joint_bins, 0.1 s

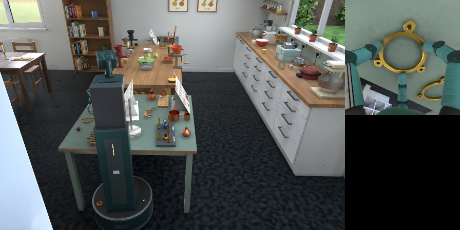R joints -29 54 42 -18 -60 -151, 641 279 22, 0 0 -100, -100 -7 -1, 83, tips 0 -50 153, 43 25 152, -43 25 152. Torso joints 555. Base. Camera -1682 -275 1230, 87 -9 -48, -9 -100 1

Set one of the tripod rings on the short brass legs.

128 128 127 128 129 128 144 128 128 128 128 128 128 128 128 128 128 128 128 128
